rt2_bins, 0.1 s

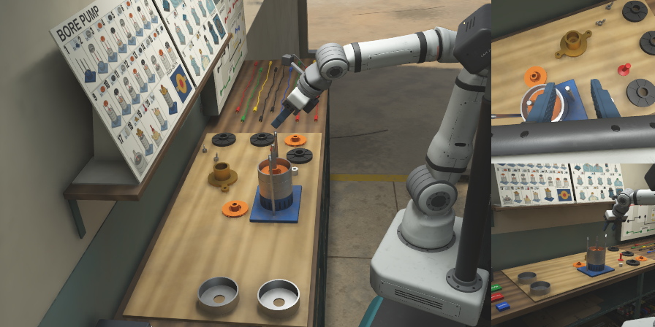R 436 168 243, 64 7 -77, 11 -99 -1, 45. Base. Camera -178 1279 871, 48 -71 -51, -86 -51 -9

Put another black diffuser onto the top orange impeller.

0 141 116 123 129 128 118 143 128 128 128
